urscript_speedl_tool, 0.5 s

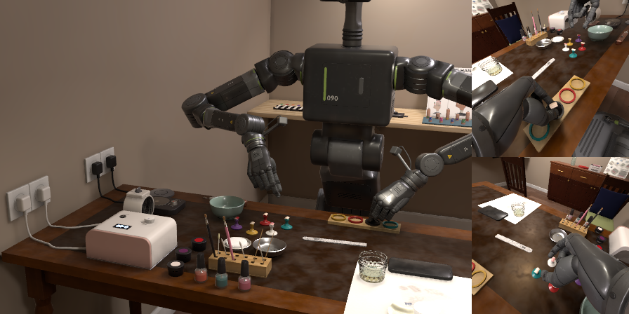R 124 547 1550, 44 89 -8, -18 0 -98, 18, tips 15 23 124, 15 70 125, 6 43 74, -10 40 66, -21 39 60. L 409 629 1547, -29 89 35, 77 0 64, 1, tips 16 -32 125, 17 -52 126, 7 -44 66, -10 -41 59, -22 -40 53. Base. Camera 662, 0 28 96, 100 0 0

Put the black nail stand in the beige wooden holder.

speedl(in_tool([-0.008, 0.000, 0.017, 0.00, 0.00, 0.00]), a=5) # right
rq_move(206) # right
set_thumb([0.000, 0.000, 0.000]) # right
set_index([0.000, 0.000, 0.000]) # right
set_middle([0.000, 0.000, 0.000]) # right
set_ring([0.000, 0.000, 0.000]) # right
set_little([0.000, 0.000, 0.000]) # right
speedl(in_tool([0.001, 0.006, -0.001, 0.00, 0.00, 0.00]), a=5) # left
rq_move(242) # left
set_thumb([-0.002, 0.025, 0.006]) # left
set_index([-0.002, -0.010, 0.004]) # left
set_middle([0.000, 0.000, -0.003]) # left
set_ring([0.000, 0.000, 0.000]) # left
set_little([0.000, 0.000, 0.000]) # left
set_base([0.000, 0.000, 0.000])
